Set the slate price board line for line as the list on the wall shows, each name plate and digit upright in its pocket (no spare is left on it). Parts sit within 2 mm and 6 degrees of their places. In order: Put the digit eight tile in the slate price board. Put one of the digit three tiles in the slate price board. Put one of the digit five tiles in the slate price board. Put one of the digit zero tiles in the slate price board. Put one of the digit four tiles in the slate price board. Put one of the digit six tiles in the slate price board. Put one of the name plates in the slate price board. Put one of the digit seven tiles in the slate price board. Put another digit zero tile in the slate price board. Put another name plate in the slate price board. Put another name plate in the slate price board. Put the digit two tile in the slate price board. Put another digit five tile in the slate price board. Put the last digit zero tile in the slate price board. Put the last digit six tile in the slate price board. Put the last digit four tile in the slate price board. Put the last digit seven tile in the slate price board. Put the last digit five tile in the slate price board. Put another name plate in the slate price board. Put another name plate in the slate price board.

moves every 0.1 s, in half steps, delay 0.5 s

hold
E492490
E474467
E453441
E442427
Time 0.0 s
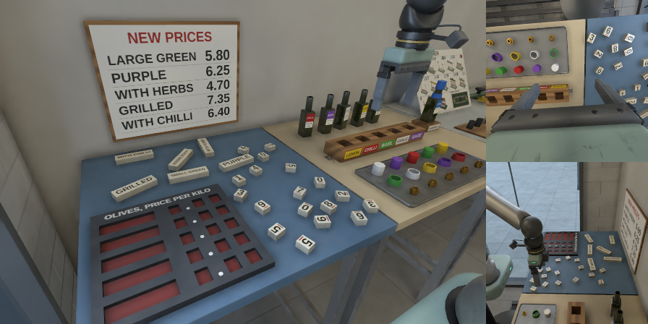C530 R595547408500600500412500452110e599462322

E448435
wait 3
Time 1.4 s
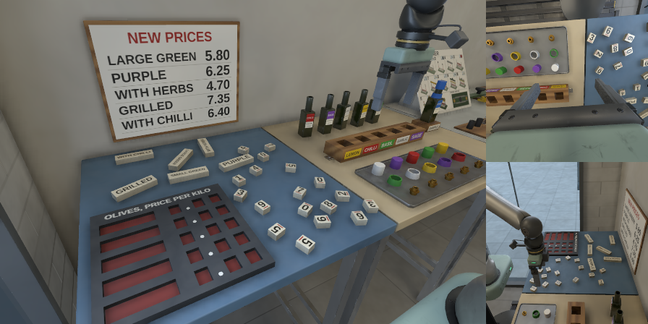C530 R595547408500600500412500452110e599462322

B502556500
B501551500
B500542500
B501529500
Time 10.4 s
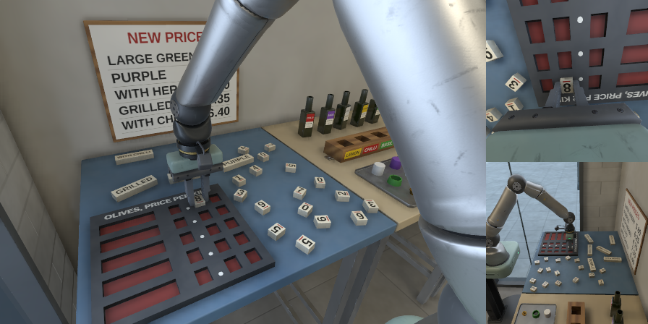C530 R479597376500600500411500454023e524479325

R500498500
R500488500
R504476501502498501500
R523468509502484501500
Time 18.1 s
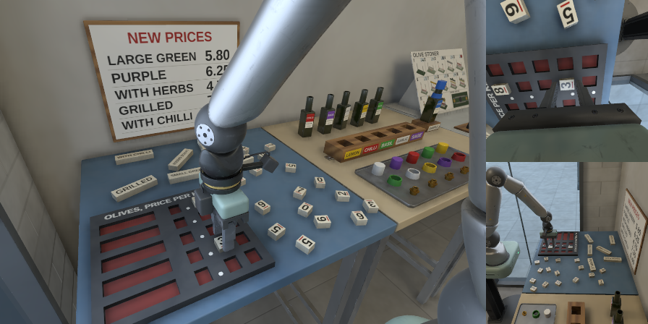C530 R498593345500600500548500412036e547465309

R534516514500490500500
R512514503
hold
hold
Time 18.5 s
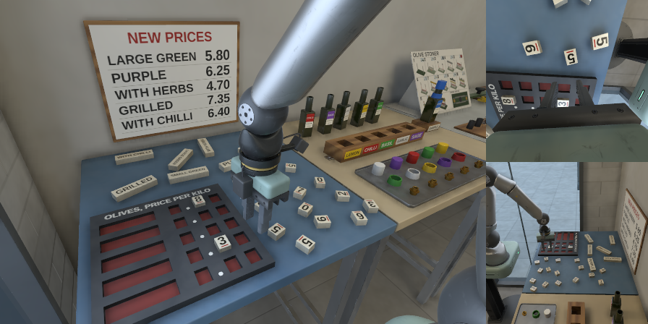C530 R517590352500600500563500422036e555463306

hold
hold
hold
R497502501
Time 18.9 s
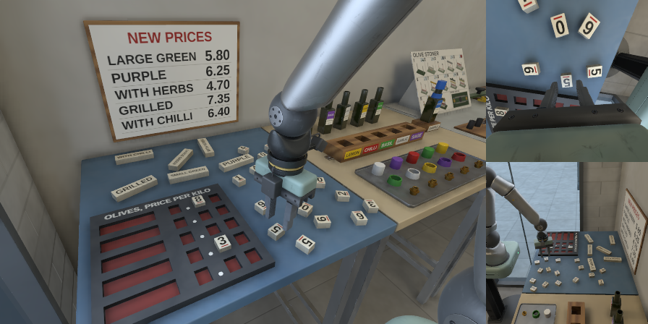C530 R524593355499600500568500427036e556464308

hold
hold
hold
R500514500
R500526500500498500500
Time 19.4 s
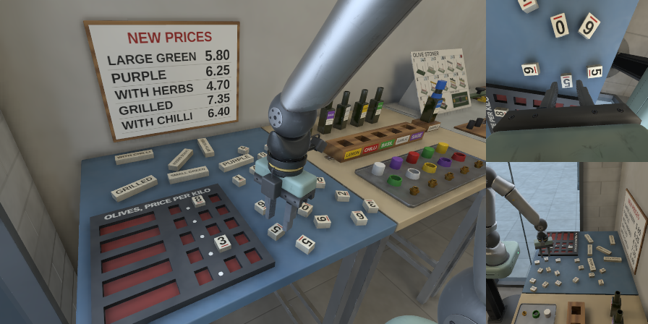C530 R524593355499600500568500427036e556464308

R500526500
R501520498
R500512500
R500504500500500500481
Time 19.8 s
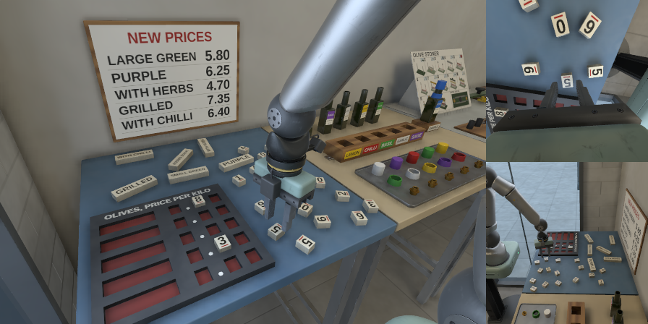C530 R524595355500600500568500427036e555464309

R500500500
hold
hold
R500498500
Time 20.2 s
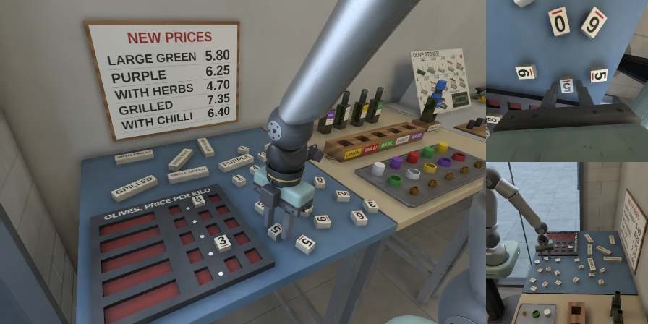C530 R524599355499600500569500427035e554466314

R500486500500500500490
R497472501500502500500
R489462502500510500500
R474460506498524499500
R447472514498550499500
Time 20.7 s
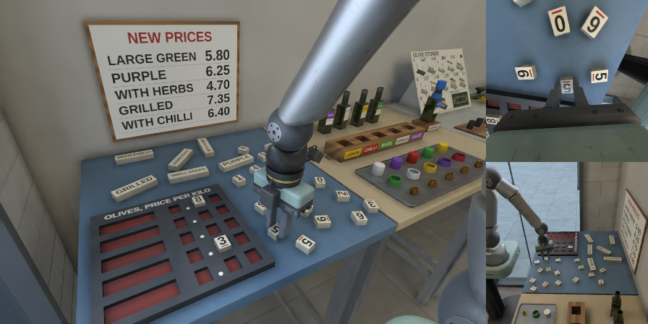C530 R524599355500600500569500427023e554466313

R420486521500574500500
R408496522500584500500
R407500523500588500500
R405502525500590500500
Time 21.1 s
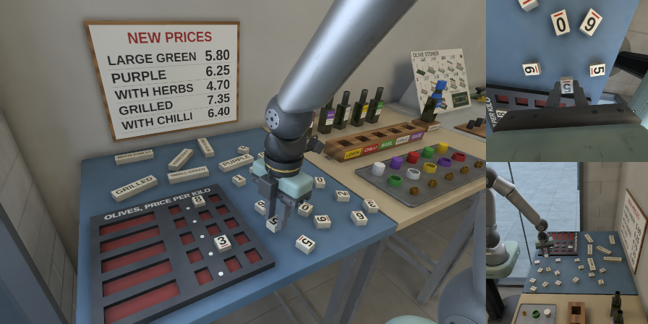C530 R519590356500600500557500418023e555464308

R404500524500590500500
R404500524502590501500
R407500523502590501500
R409500523500586500500
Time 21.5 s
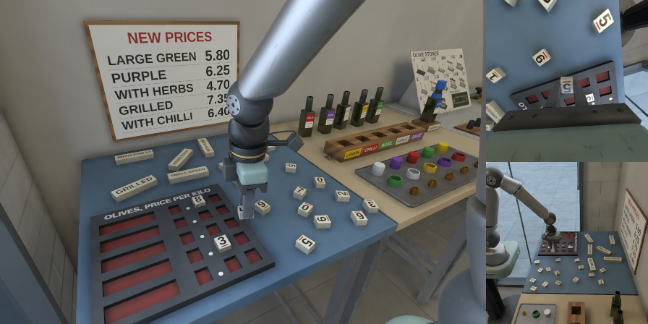C530 R499590361500600500497500400023e546467314

R415500522500580500500
R441504515502558501500
R468508507502532501500
R488512504499514502500
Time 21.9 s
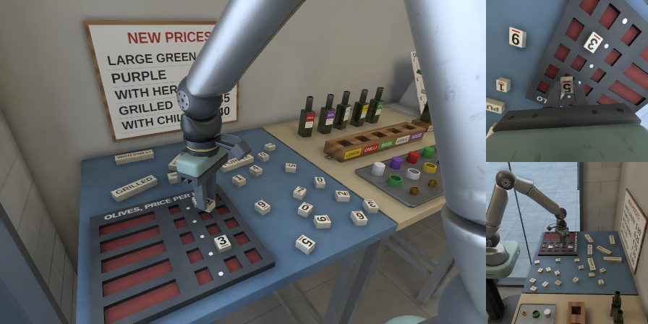C530 R478590366500600500434500425023e532473319

R496514502
hold
hold
hold
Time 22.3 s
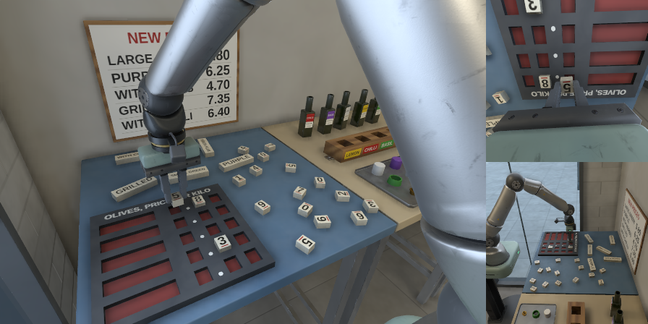C530 R468590369500600500412500453023e522478321

R500510500
R501518498
R501522498
R502520501
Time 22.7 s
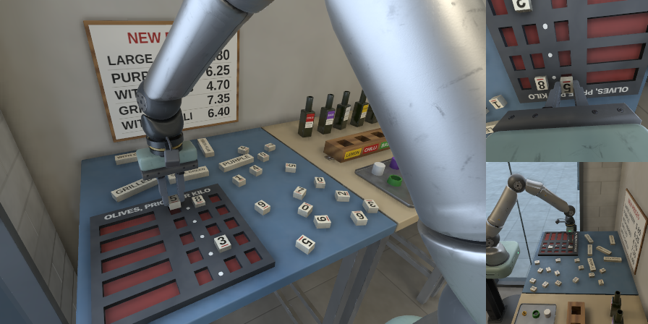C530 R467592369500600499411500454023e521479322

R499514502
R500508500
hold
hold
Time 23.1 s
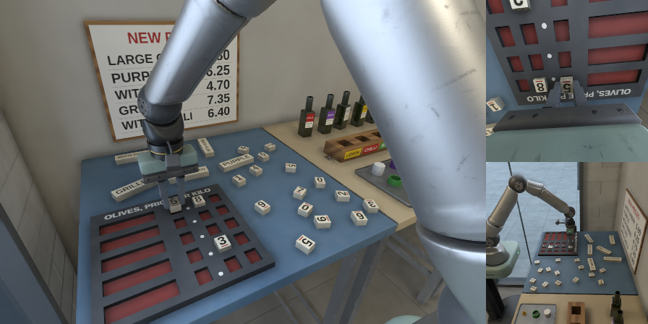C530 R467596369500600500411500454023e520480323

R500502500501500498510
R500502500501500498507
hold
hold
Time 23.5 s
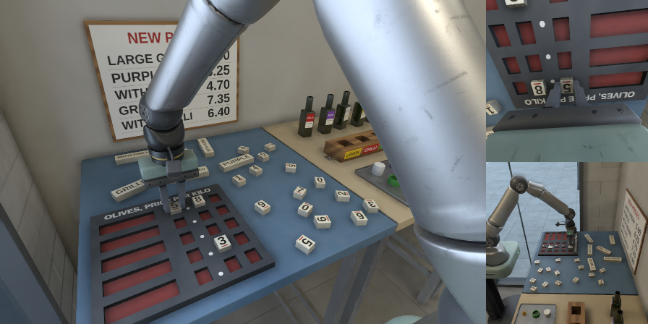C530 R467597369500600500411500454023e520481323

R500492500
R500478500
R511468512499498502500
R528466536
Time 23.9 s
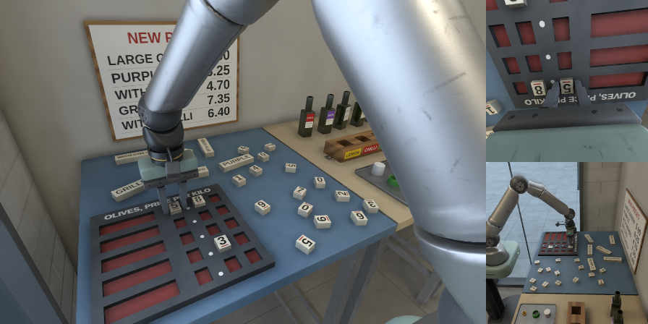C530 R467598369500600500411501454030e519481323

R550474561500496500505
R566488581500494500500
R577496594500492500500
R579500597500492500500
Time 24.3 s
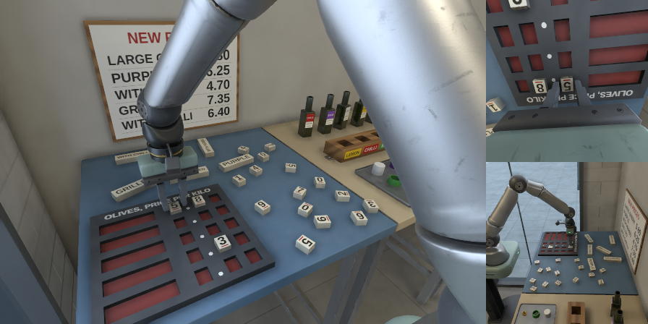C530 R469593371500600500412500453030e521480322

R578500595500494500500
R578500595501494498500
R580500596501492498500
R578500595500492500500
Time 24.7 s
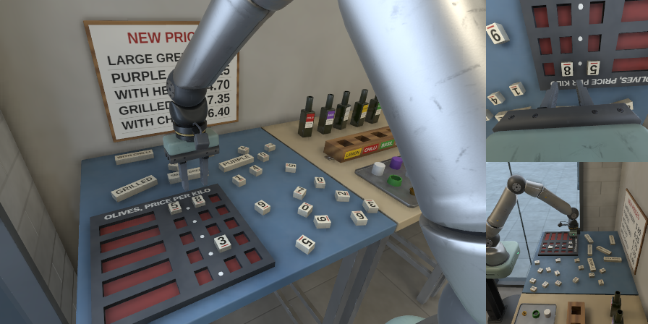C530 R482590387500600500414500450035e528480329

R577500596502494501500
R577500596502494501500
R573504589500494500500
R563508577500494500500
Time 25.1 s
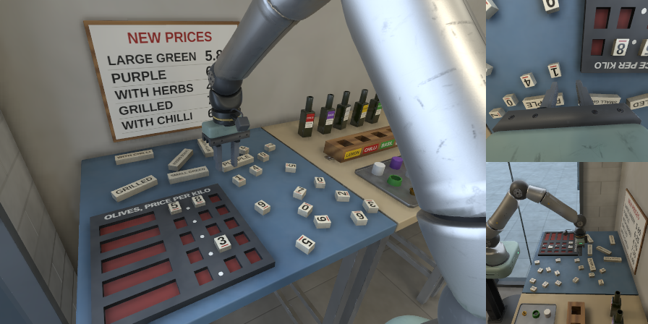C530 R499590408500600500417500445035e535484339

R543512554
R522516525501498498500
R505514506
hold
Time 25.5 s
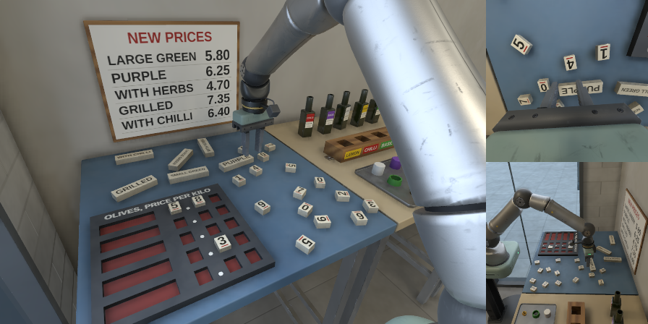C530 R518590431500600499420499440035e542493351

hold
hold
R498516499
R498528499
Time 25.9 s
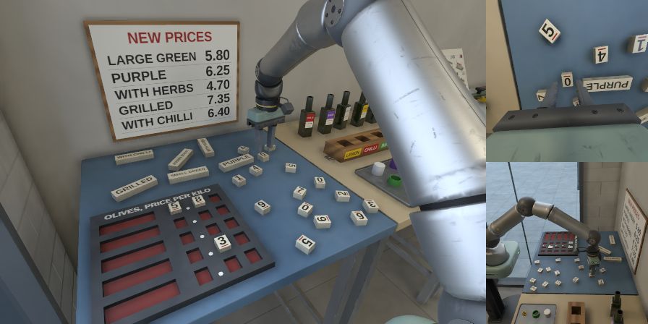C530 R522593436500600500421500439035e544498356

R498528499
R500520500
R500512500
R500504500502500501482
R500500500
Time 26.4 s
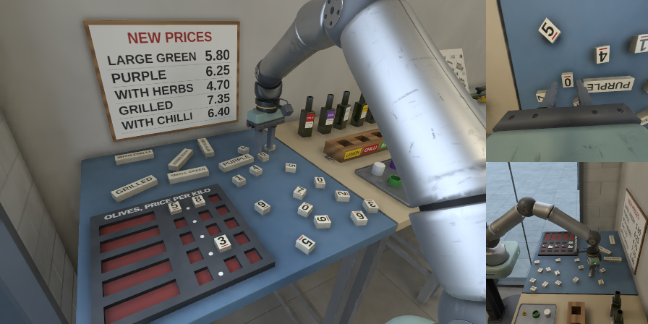C530 R522595436500600500421500439035e544499357

hold
hold
R500498500
R500488500500500500490
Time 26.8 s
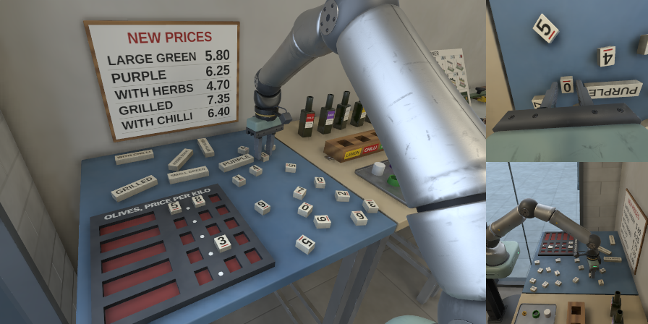C530 R522599436500600500421500439023e544500358

R499474497
R494462491
R487458479
R471470451498504499500
R454484422498508499500
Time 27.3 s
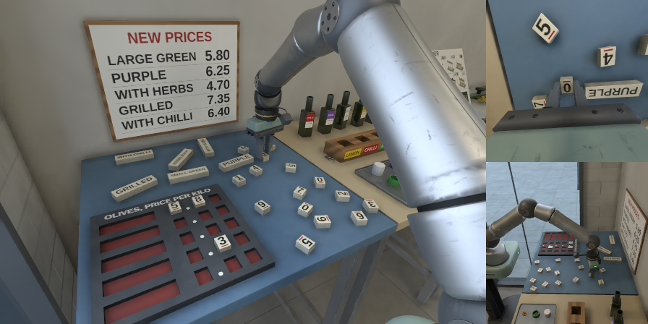C530 R522599436500600500421500439023e544500357

R444494408500508500500
R445498404500508500500
R443500403497510501500
R442500404497510501500
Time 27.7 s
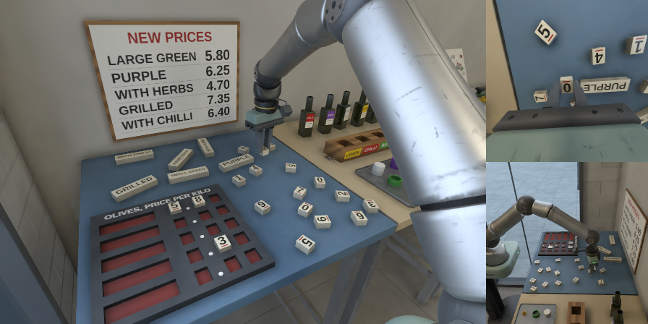C530 R520591432500600501420500440023e543493352

R442500404500508500500
R442500404500508500500
R446500409500508500500
R453500420500508500500
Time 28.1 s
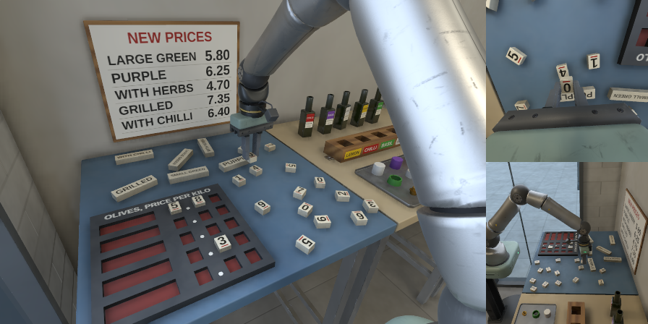C530 R508590412500600501416500445023e538483339

R468504444
R483508472497502501500
R494512491
R498514496
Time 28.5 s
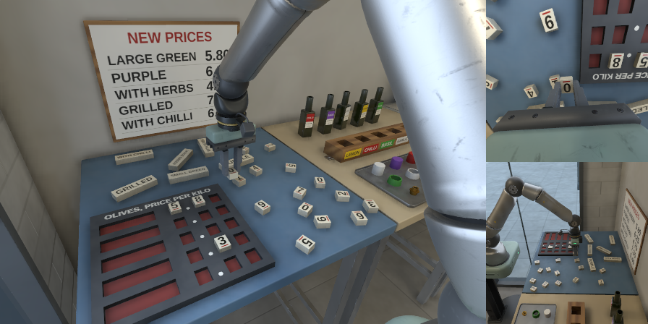C530 R493590389500600501413500452023e534477328

hold
hold
hold
R499508502
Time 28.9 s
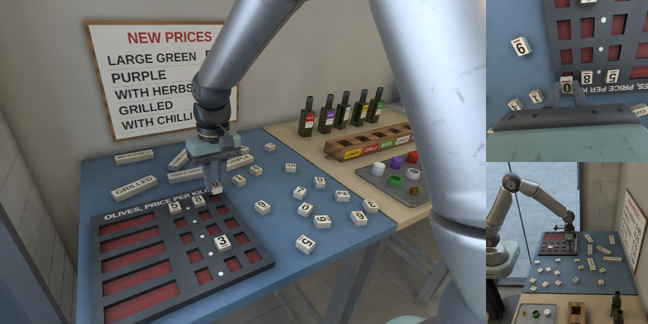C530 R489591381500600500411500454023e532476325

R499516502
R500522500
R500520500
R500516500
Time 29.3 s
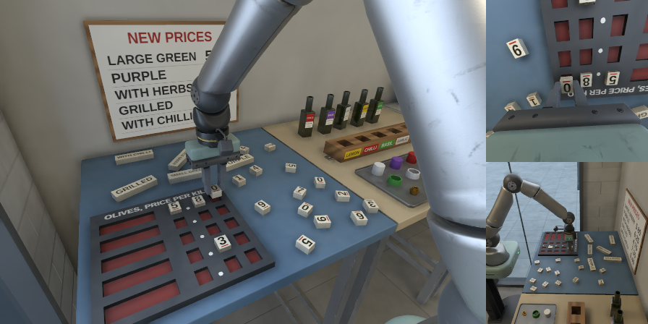C530 R489592380500600500411500454023e531476325

R500508500
R500502500
hold
hold
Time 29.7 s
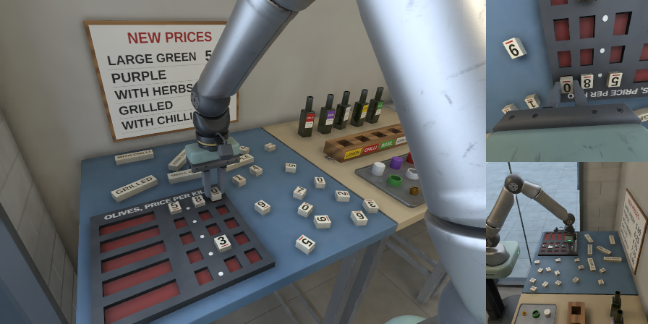C530 R489596380500600500411500454023e530478327

R500502500500500500510
R500502500500500500507
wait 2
R500492500
R500478500
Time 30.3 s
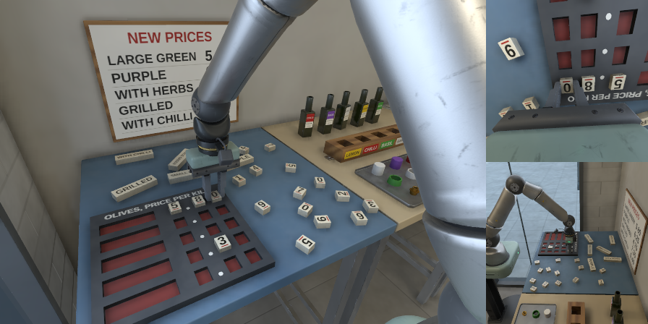C530 R489597380500600500411500454023e530478327

R510468514500498500500
R525466534500494500500
R544474559500488500505
R561486581500482500500
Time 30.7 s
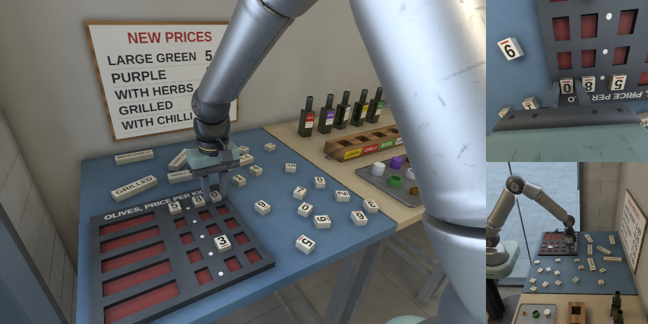C530 R489597380500600500411500454030e530478327

R572496593500480500500
R574500597500480500500
R568502588501482498500
R559508577501484498500
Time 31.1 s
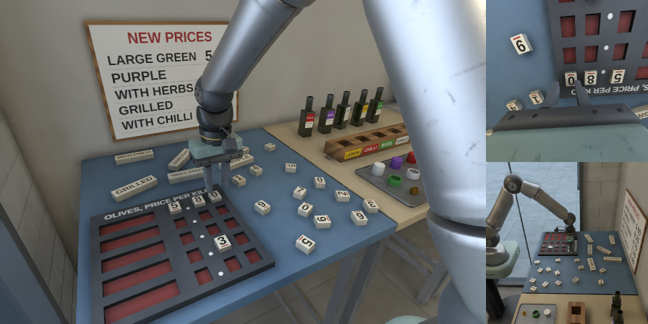C530 R492591386500600500413500451031e534477328

R540512552502488501500
R519516525
R503514507
hold
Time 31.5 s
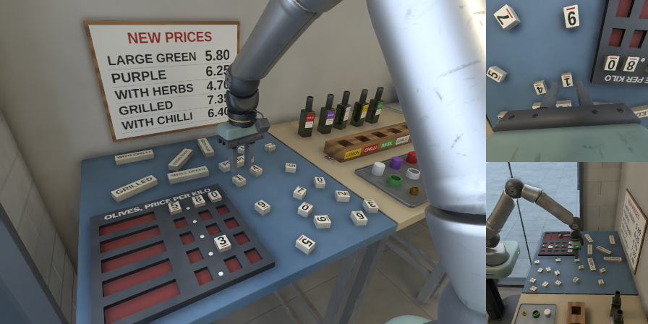C530 R510590408500600500422500437035e541482339

hold
hold
R500514500
R500528500
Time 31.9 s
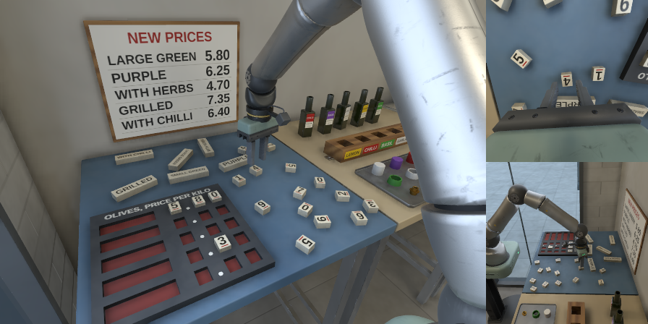C530 R515593415500600500426500433035e543486344

R500528500
R501520498
R501512498
R500506500500500500482
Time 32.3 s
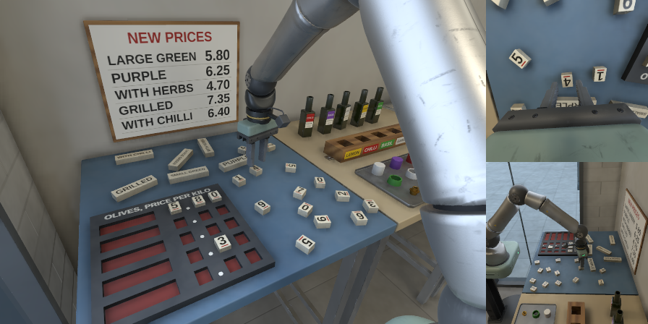C530 R515593415500600500426500433035e543486345

hold
hold
hold
R500496500
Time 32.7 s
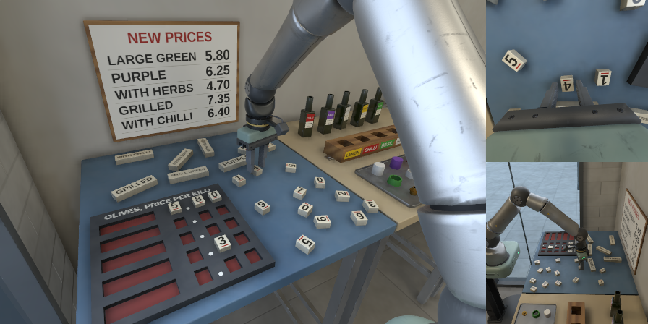C530 R515599415500600500426500433035e542488346

R500484500
R498470496500500500490
R491460484
R480458465498504499500
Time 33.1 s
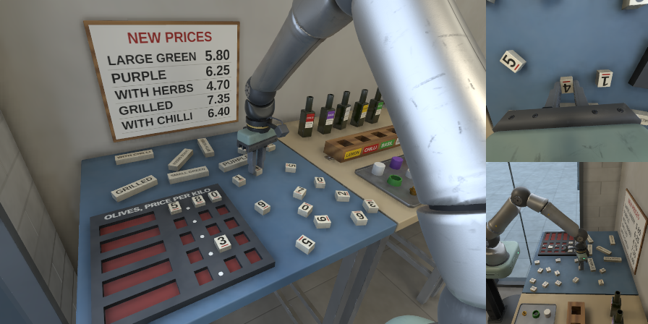C530 R515599415500600500426500433023e542488346

R463472434498508499500
R448488406500510500500
R441498392500510500500
R439500391500512500500
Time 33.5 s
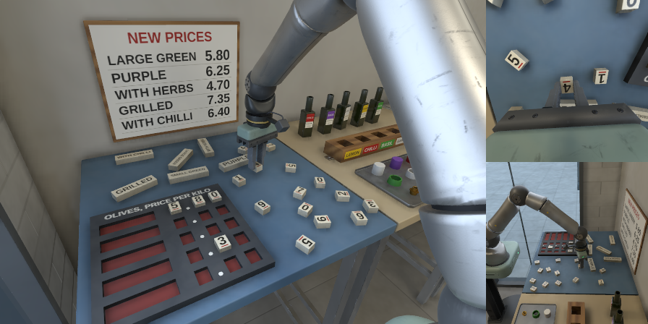C530 R514592413500600500425500434023e542485343

R441500392500512500500
R441500392500512500500
R441500392498512499500
R439500391497512501500
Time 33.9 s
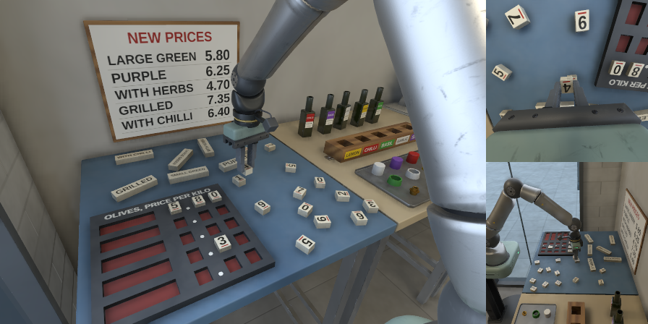C530 R502590392500600501420500439023e539477331

R441500392499512502500
R447500401500510500500
R459504428500508500500
R476508457
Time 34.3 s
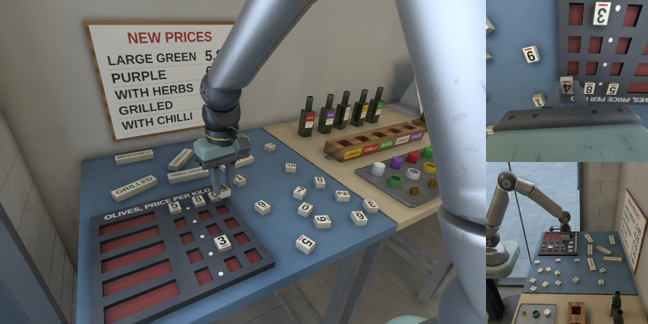C530 R491590371500600501416501446023e535472319

R491512482
R496514495
R499510502
hold
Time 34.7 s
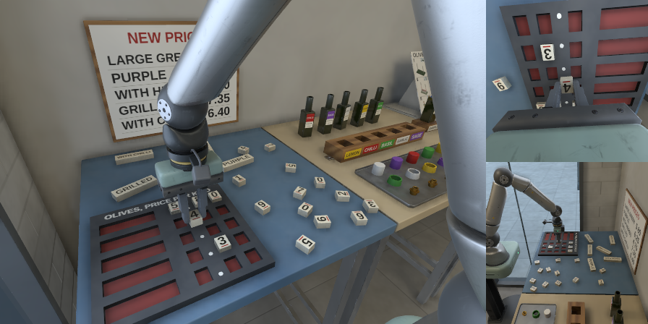C530 R479590349500600501411501454023e532470310

hold
R502508501
R502516501
R500520500
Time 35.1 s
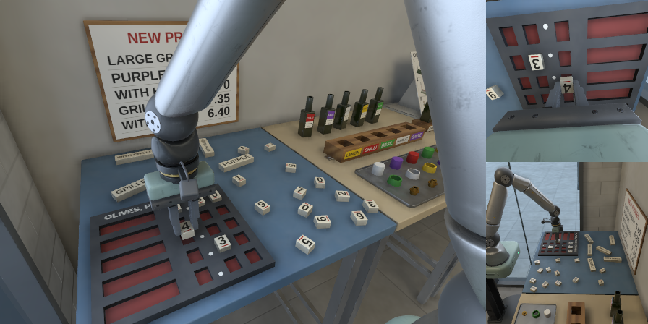C530 R478593348500600500411500454023e530470310

R500520500
R500514500
R500508500
hold
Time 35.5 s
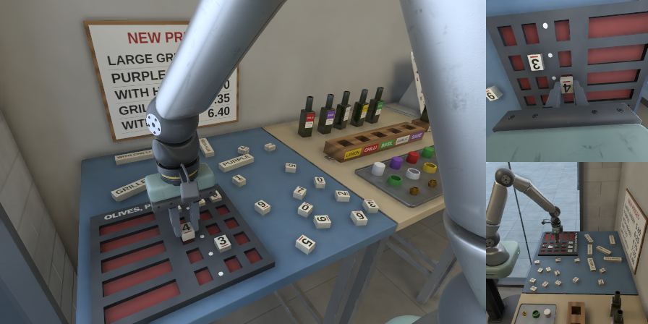C530 R478594348500600500411500453023e529471311

hold
R500502500500500500510
R500502500500500500507
hold
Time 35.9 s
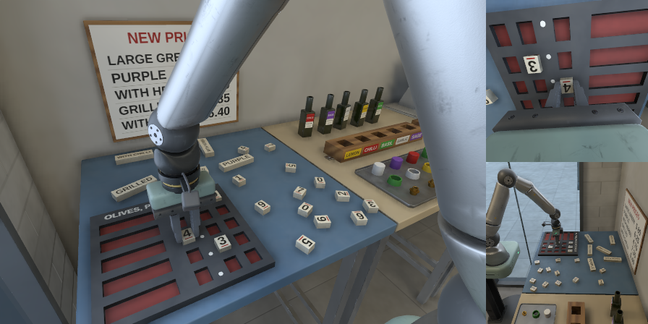C530 R478597348500600500411500454023e528472312

hold
R500496500
R500484500
R506472502500502500500
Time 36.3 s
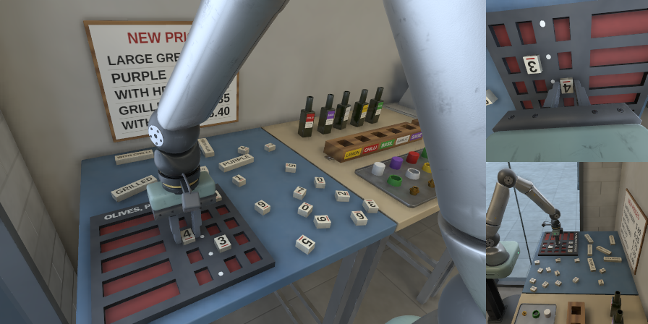C530 R478598348500600500411500454030e528472312

R532466507500506500500
R561468513498510499511
R591480519498514499500
R612494524500516500500
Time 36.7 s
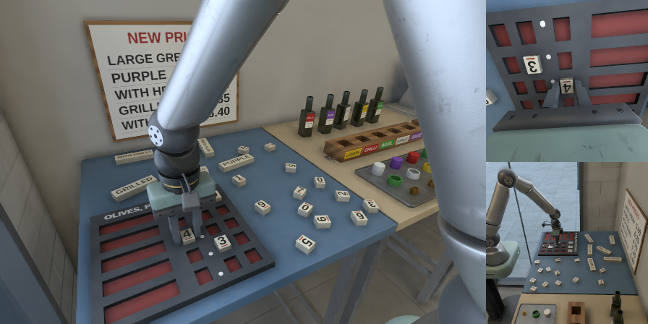C530 R478596348500600500411500453030e528471311

R623500526500518500500
R623500526500518500500
R622500528500518500500
R623500526500518500500
